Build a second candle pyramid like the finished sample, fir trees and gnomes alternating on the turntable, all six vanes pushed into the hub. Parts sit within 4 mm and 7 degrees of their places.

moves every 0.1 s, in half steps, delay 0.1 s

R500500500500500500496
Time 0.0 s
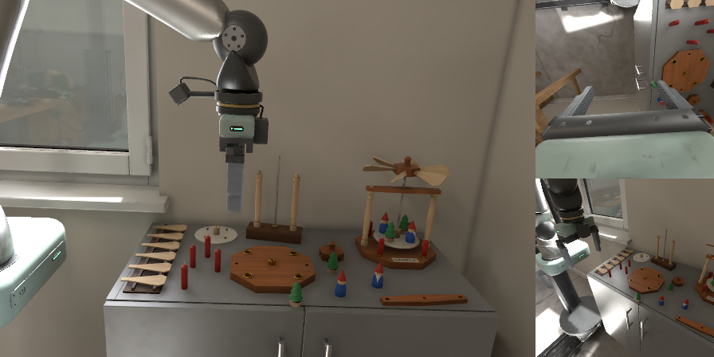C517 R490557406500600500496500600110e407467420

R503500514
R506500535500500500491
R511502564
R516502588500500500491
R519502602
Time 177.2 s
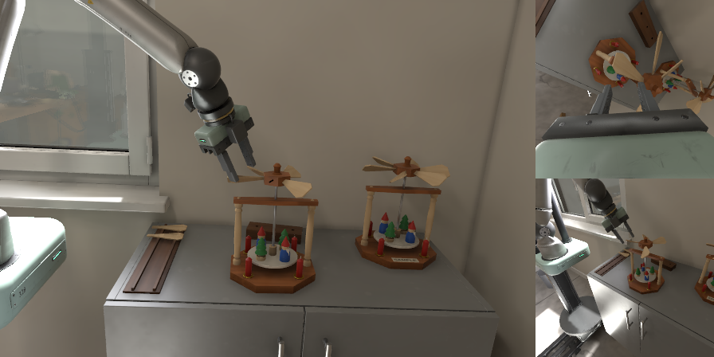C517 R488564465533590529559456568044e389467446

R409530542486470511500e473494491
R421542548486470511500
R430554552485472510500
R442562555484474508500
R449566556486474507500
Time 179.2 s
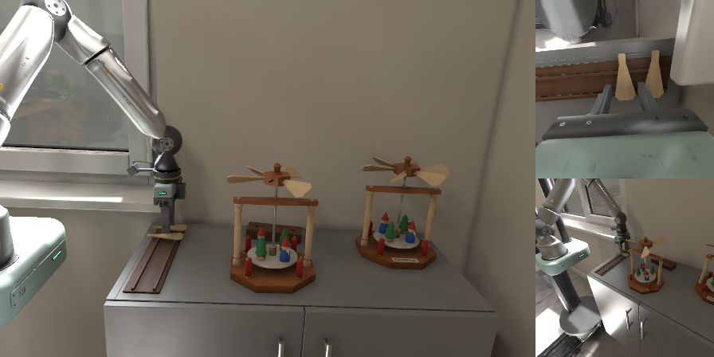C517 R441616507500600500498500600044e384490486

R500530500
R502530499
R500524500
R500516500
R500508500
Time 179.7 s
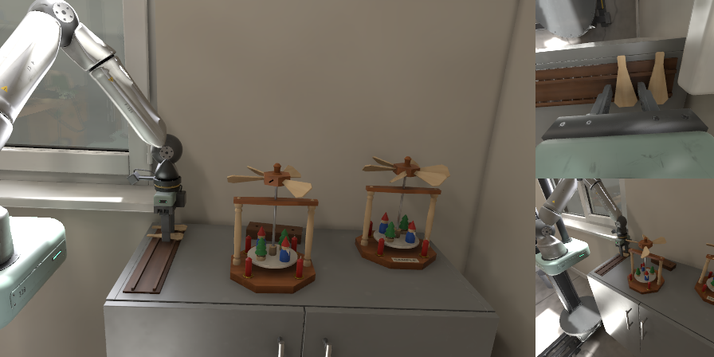C517 R441623507500600500498500600044e387493488

Re495504504
hold
hold
R502500499500500500460
R500500500500500500460
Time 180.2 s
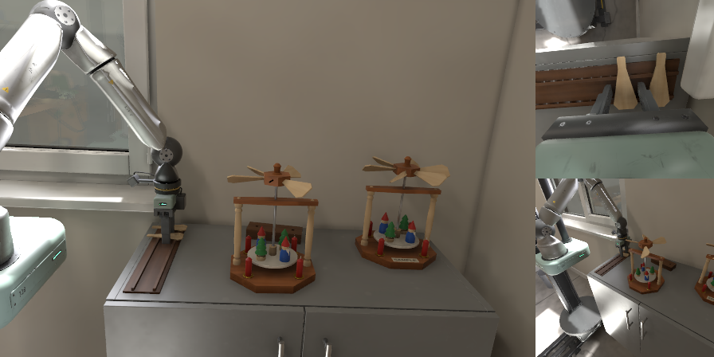C517 R441624507500600500498500600044e387494489

R500500500500500500460
R500500500500500500490
R500496500500500500490
R500482500500500500490
R504464500
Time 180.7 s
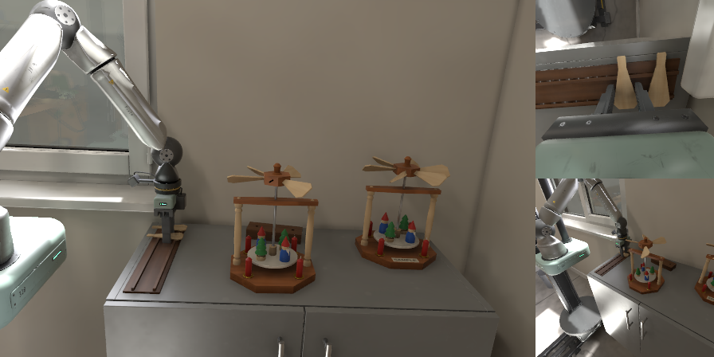C517 R441623507500600500498500600035e387494489

R521446506503500501500
R540432514507500501500
R557424517509500500500
R565422519511500499500e519480475
R568422520512498501500e521486479
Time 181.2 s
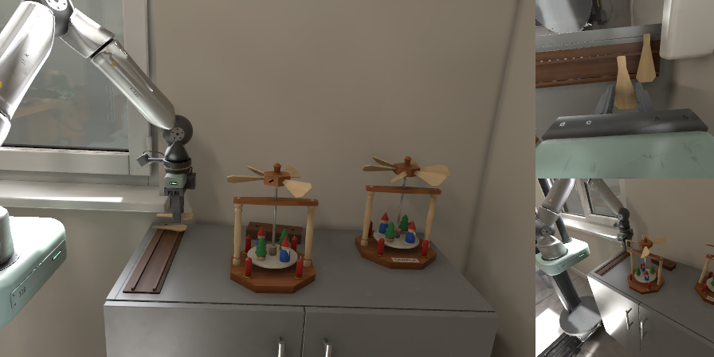C517 R449608509500600504498496600035e387487482

R568420520512498501500
R569420522511500499500
R570420521511500499500
R570422521512500501500
R568422520512500501500
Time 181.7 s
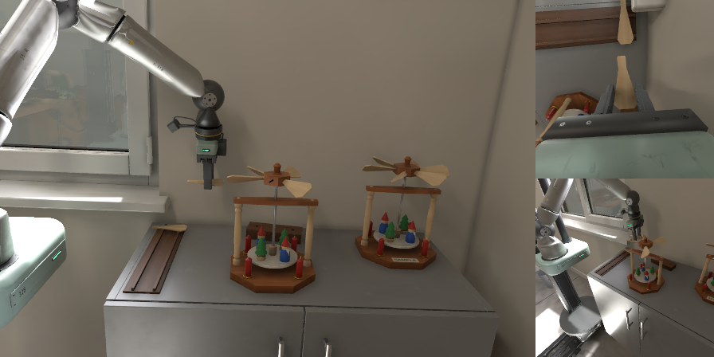C517 R468585515500599515497485599035e394484476

R568422520513498498500
R568422520513498498500e537510493
R572424516513500500500e545516496
R574428511513500500500
R583440493513500500500
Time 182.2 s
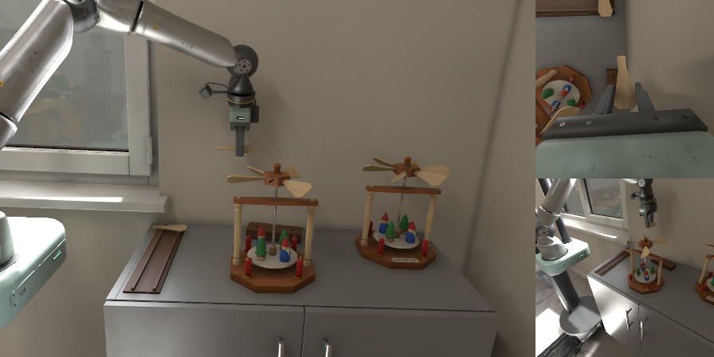C517 R487563520499597526496474596035e405486474

R585458474516498501500
R585484454516498501500
R577506438515500499500
R570522428513500500500
R563530425512500501500e552522470
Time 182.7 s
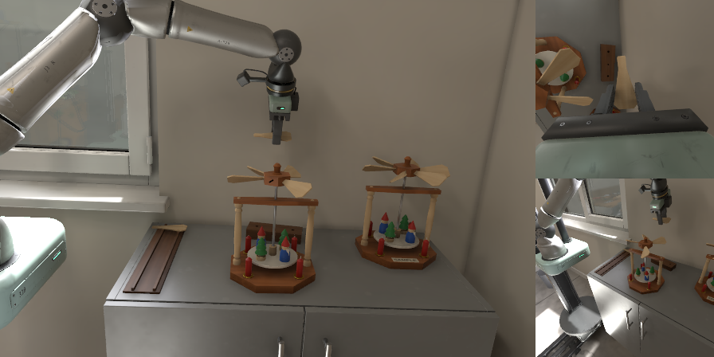C517 R510555511499592539495461592035e423491466

R562534423511500499500e552526470
R561536424511500499500
R560536422512500501500
R558534423512498501500
R548532425511498499500
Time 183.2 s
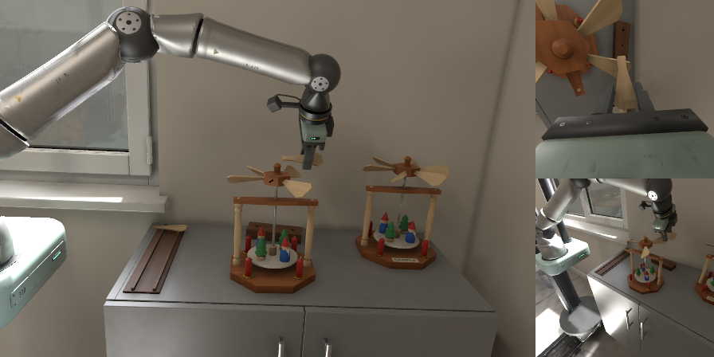C517 R527564490498587549495451587035e439499456

R536530431511500499500
R502518459
R474508484e481478507
R473498500
R491500500
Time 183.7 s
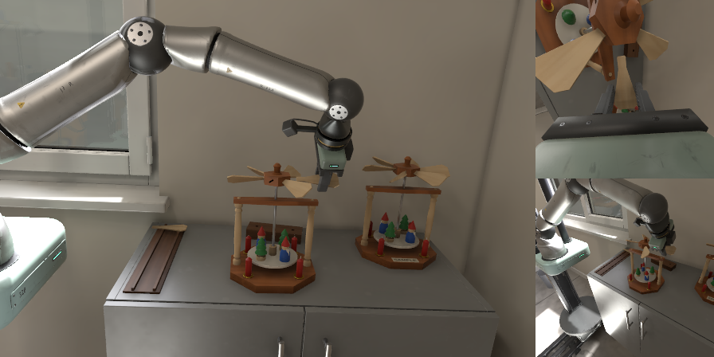C517 R532570476498583555494445583035e445502448

hold
hold
R496500502
R494500501
R491500500
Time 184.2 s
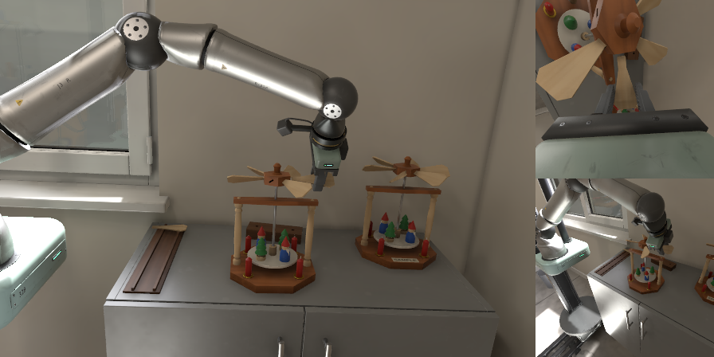C517 R530570476498584555494445583035e444501449

R493500499
R491500500
R489500501
R493500499
hold
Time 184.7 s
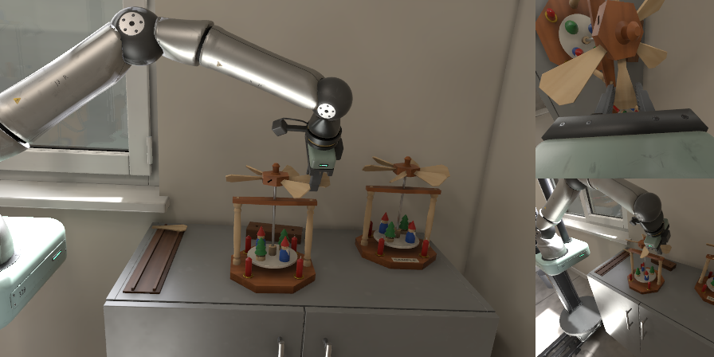C517 R528570476498584555495445583035e442498449

hold
hold
R500498500
R498498501
R498500501
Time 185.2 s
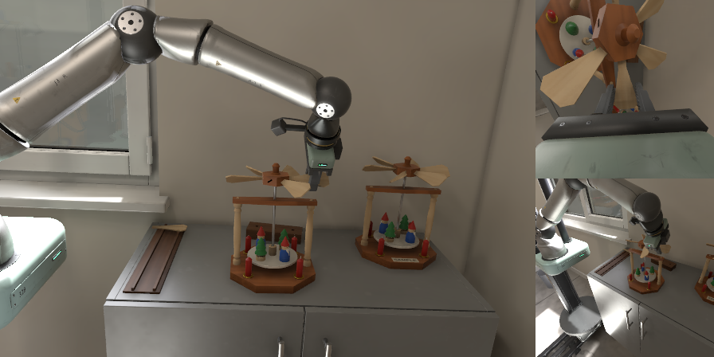C517 R528570476498584555495445583035e442498449

R498504501
R497502499
hold
R498498501499500498500
hold
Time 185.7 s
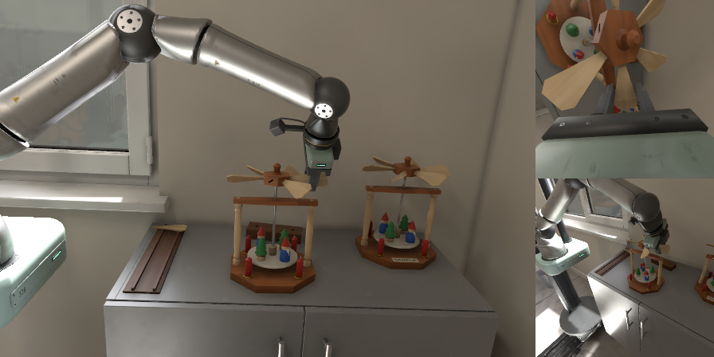C517 R527570476498584555494445583035e441498449

hold
hold
hold
R497500499
R494500501
R494500501
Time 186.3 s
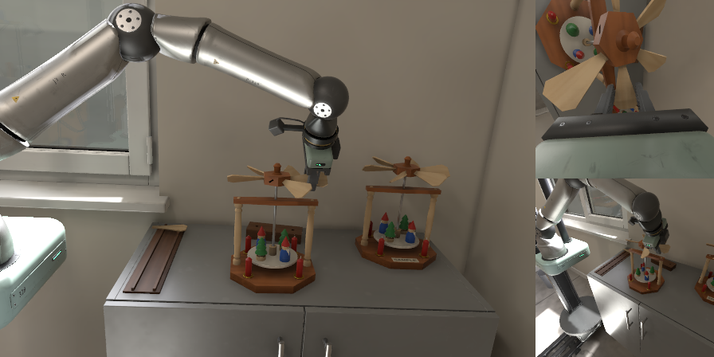C517 R527570476498584555494445584035e441497450

R495500498
R497500499
hold
hold
hold
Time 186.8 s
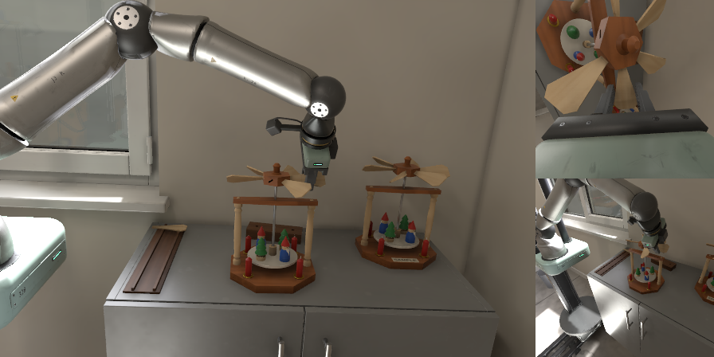C517 R526570476498584555494445584035e440496450

R499500498500500500510
hold
R500500500
hold
R500498500
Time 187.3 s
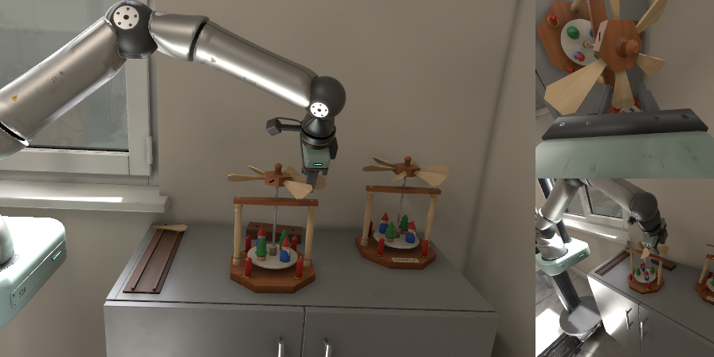C517 R525570476498584555494445584045e440496450

R499482489
R501460479498500501500
R502432481493500499500
R501412493487502500500
R498400501484502499500e483486506
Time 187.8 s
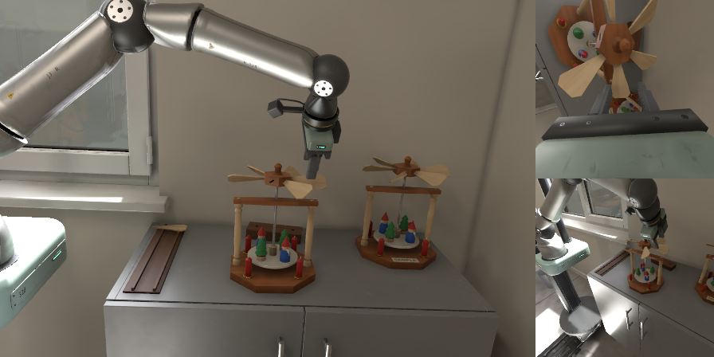C517 R526559472499586551494449586045e438494448

R495402504482502500500e485490510
R474418515476502501500
R451446528469502500500
R436498538470500499500
R430544539478500500500
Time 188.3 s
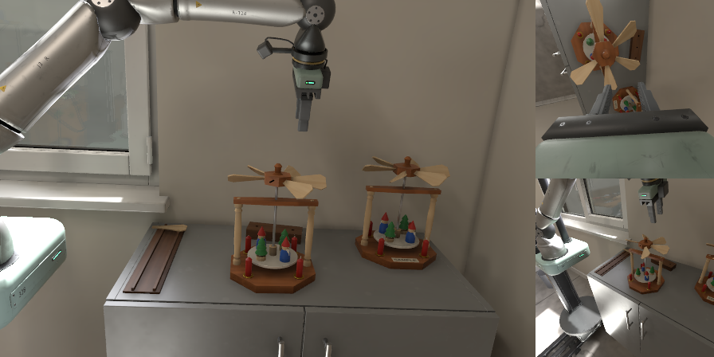C517 R518538477500595530496470595045e430488453

R427564538480502501500
R427566538482502500500e436484542
R427568538482500500500
R429568537482500500500
R431566536482502500500
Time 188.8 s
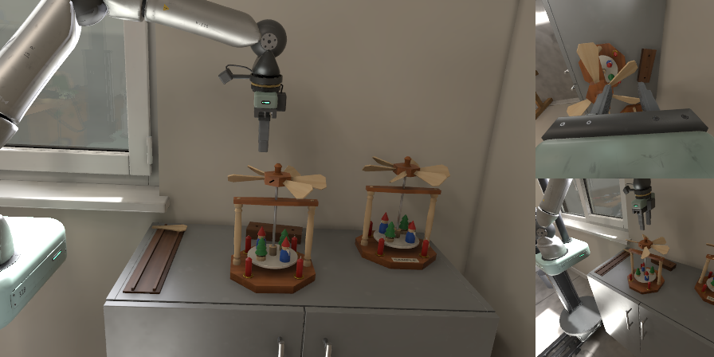C517 R498556487500599513497487599045e412482464

R430568539482502500500
R428568540485500501500
R430566539492500502500e459508534
R431566540496500502500
R430566543
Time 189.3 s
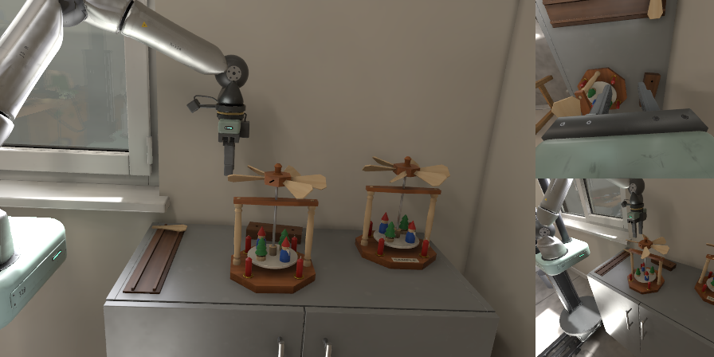C517 R478575498500600500498500600045e399483473

R429568541
R429566541
R430566543
R430566543
R430566543e466522530
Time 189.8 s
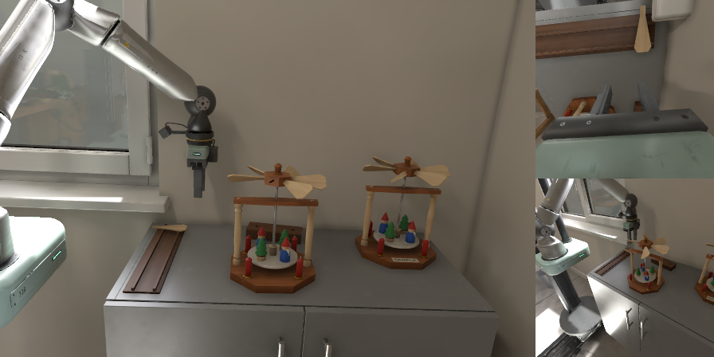C517 R459594510500600500497500600045e390485480

R429568541
R433568540
R443566534
R464556522
R486542507
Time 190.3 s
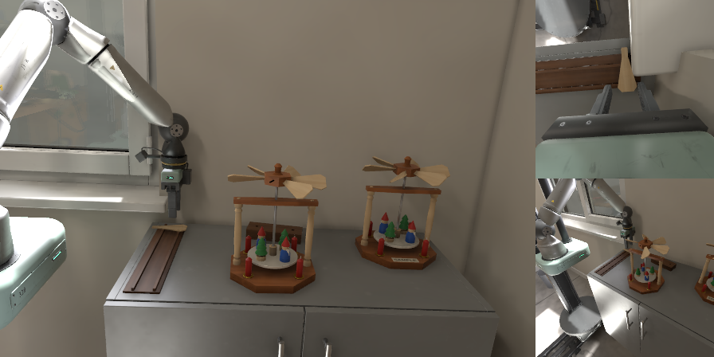C517 R441612520500600500497500600045e382493488

R498524501
hold
R500500500
hold
R500502500
R500514500
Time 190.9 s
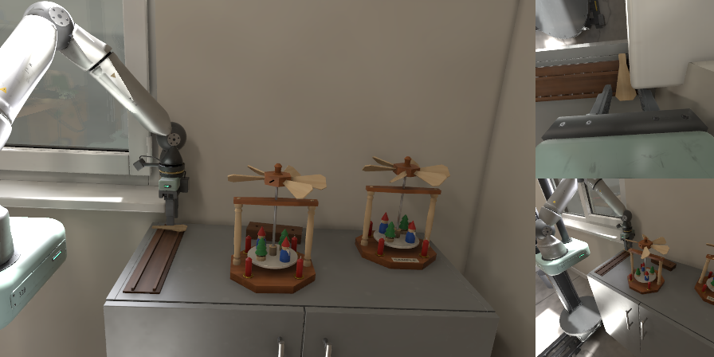C517 R440617521500600500498500600045e383495490

R500526500
R500530500
R500524500
R500516500
R500508500500500500460
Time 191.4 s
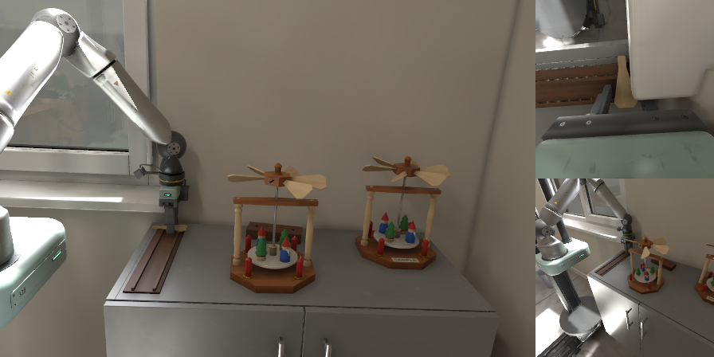C517 R440623521500600500497500600045e385498492

R500502500500500500460
R500500500500500500462
hold
R500496500
R500484500e488494497
R500468496502504499500
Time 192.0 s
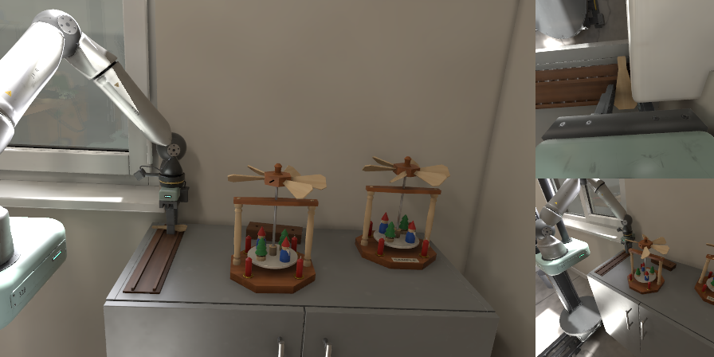C517 R440623521500600500497500600034e385499493

R504458471505518496500
R511454446508532494500
R513454427513544494500
R516458414514550493500
R517460407514552491500e493446441
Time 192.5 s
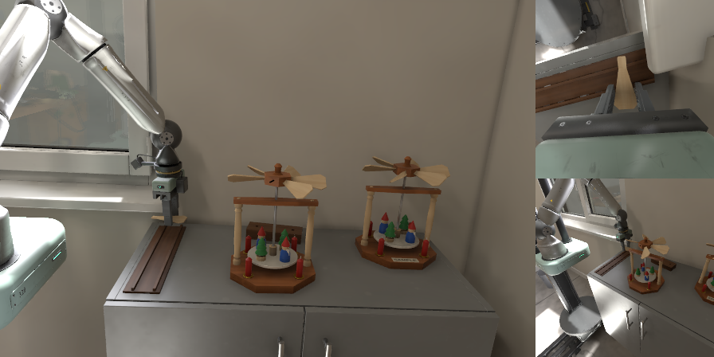C517 R442612510504600506520493598034e382488483

R518460409514554491500
R521458410514554491500
R528458411513554489500
R536456414510556488500
R545454418509558487500
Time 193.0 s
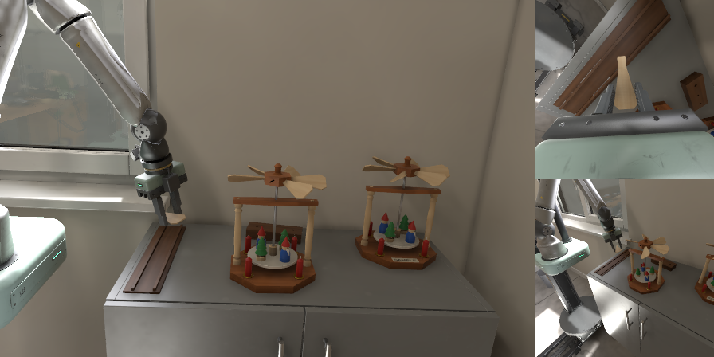C517 R448601485518597514564477573034e381473465

R557454425508558485500e475492485
R567452432506558484500
R576452441503556483500
R583452446502556481500
R585452452500554482500
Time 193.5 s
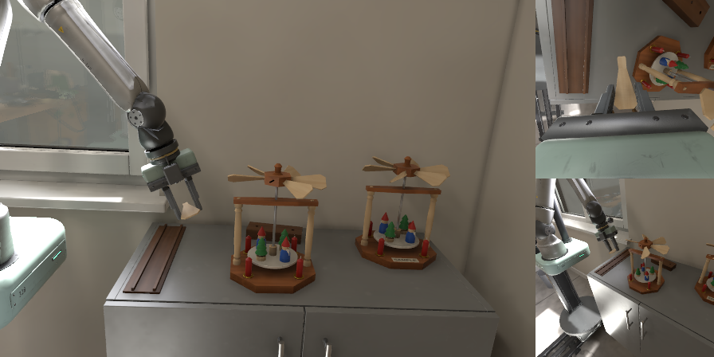C517 R464587465538592506588462527034e376472463

R586452453500554482500
R585454452500554482500
R583454455498552483500
R580458468498548483500
R574464482499542485500
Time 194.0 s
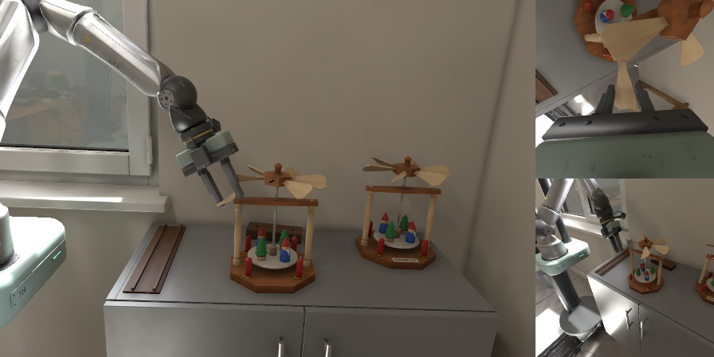C517 R488574451549585483583448481034e379489485

R551480504500524491500
R527494523
R510500520
R504500507500500500500
R500500500
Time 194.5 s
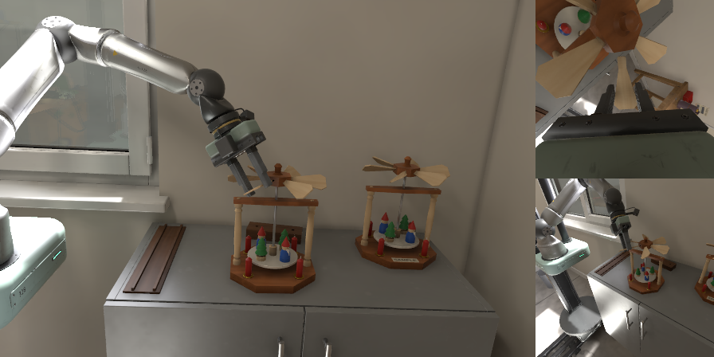C517 R500569452551581472574442466034e386502495

hold
hold
R502500504
R503500505
R504502507
R504500509
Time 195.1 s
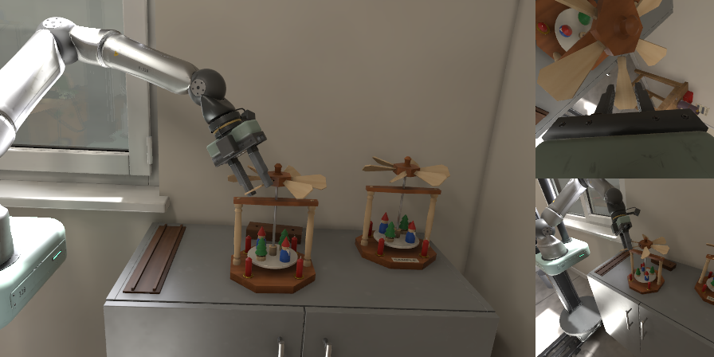C517 R500569453551582472574442465034e386503496

R504500509
R504500509
hold
hold
hold
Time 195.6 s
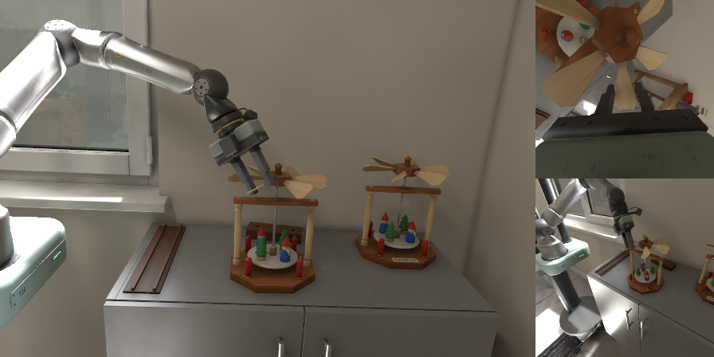C517 R501569455551582472574442465034e386504496

R503502505
R505502511
R505500511
R504500507
R500500504501504502500
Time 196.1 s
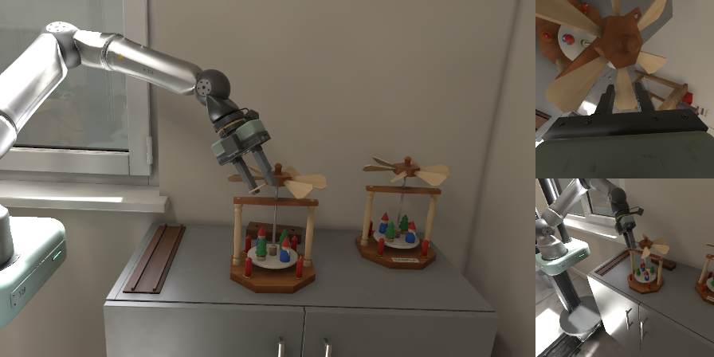C517 R502570457551582472574442465034e387505497

R496500502501506502500
R496500500500504500500
hold
R500500500
hold
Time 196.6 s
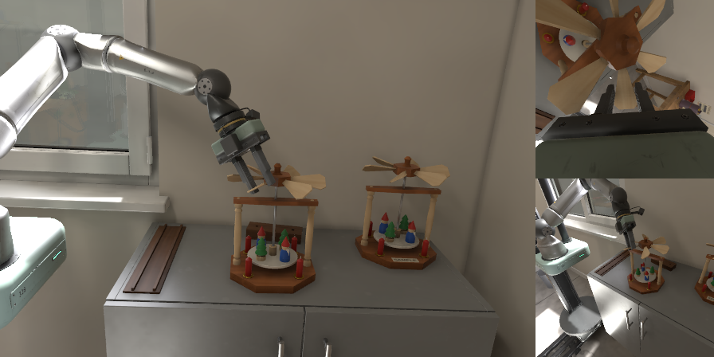C517 R502570457549582471573443463034e386506498

hold
R500500500500500500510
hold
hold
hold
R498496501
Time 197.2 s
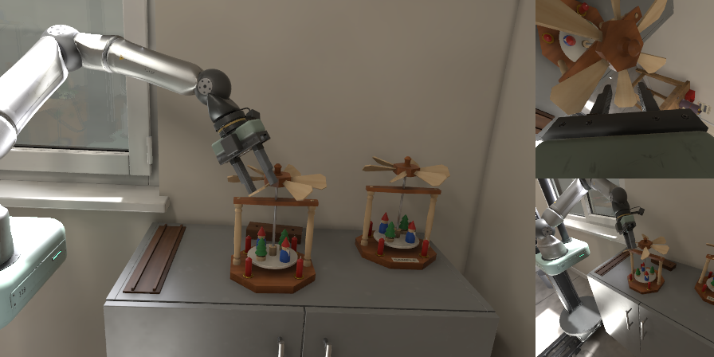C517 R502570457549582471573443463044e387506498

R490480507
R483458511500500500514
R486430507
R493408504500502500515e482484491
R498398501e492482488
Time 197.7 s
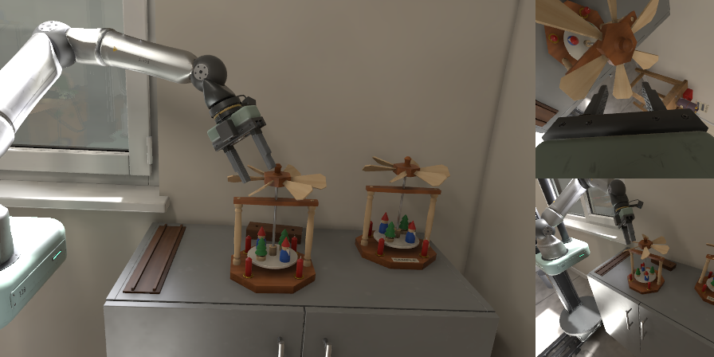C517 R499560459550582471573443463058e382504497

R501402502500500500506e497478486
R502426499
R501452497
R500478500
R500494500
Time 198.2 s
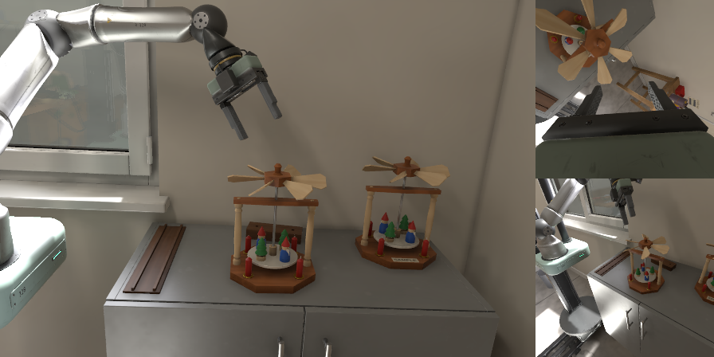C517 R499538459549582471573443463079e381499494

hold
hold
hold
hold
hold
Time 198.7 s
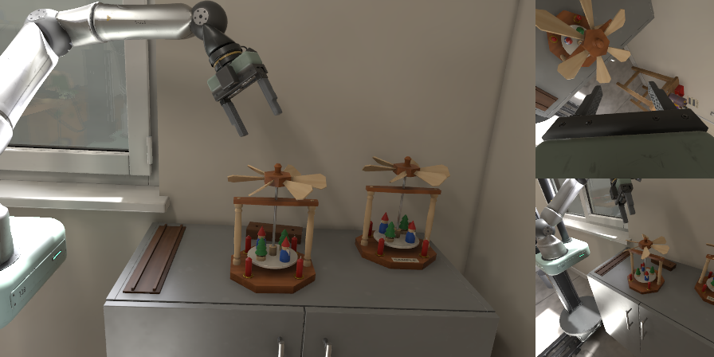C517 R499537459549582471573443463079e381499493

hold
hold
hold
hold
hold
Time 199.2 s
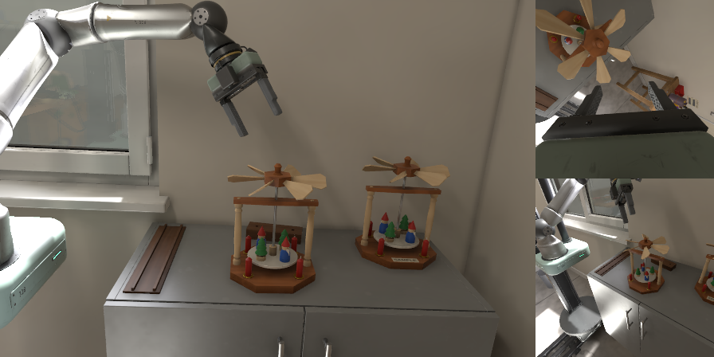C517 R499537459549582471573443463079e381499493

done
